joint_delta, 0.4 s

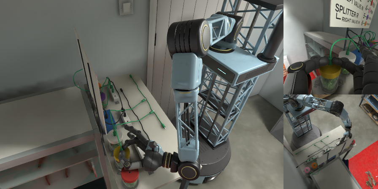R joints -25 71 20 94 72 -100 70, 763 231 962, 71 -70 -8, -70 -71 -1, 5, tips 0 -16 158, 30 95 176, 0 12 161, -30 104 173. Torso joints 624. Camera 910 665 1678, -36 -65 -67, -88 47 1

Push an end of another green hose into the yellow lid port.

R519460547536558515491505t500498500i500503499m500503500r500504498
